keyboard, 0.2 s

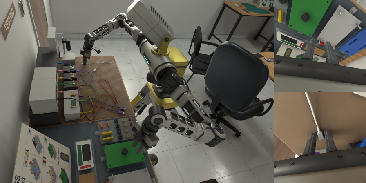R -282 888 1191, -21 98 -6, 25 0 -97, 24. L 111 720 401, -22 97 -14, 54 0 -84, 26. Base. Camera 902, 11 69 72, 99 -15 0

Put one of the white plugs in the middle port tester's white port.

R> r1 x24
